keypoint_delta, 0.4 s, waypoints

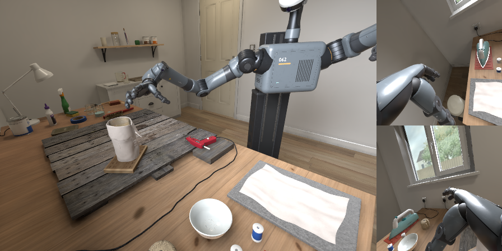R -145 187 642, 49 54 -68, -64 -30 -70, 96, tips 17 -37 106, 32 129 107, 6 131 107, -21 131 104. L 491 51 439, 0 100 0, 2 0 100, 96, tips 17 13 122, 29 -106 123, 6 -107 125, -18 -107 121. Camera 1256, -2 41 91, 100 6 0

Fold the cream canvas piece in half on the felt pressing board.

R628467398464551571544535530t500500500i500500500m500500500r500500500 L500500500
